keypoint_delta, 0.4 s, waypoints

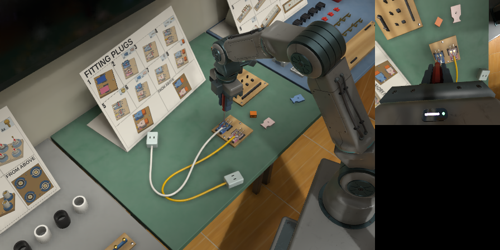R 94 1059 989, 1 100 0, 54 0 -84, 20. Base. Camera 1932, -2 76 65, 100 2 0

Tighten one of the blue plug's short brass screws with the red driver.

R501498500486499471511499531 B500500500
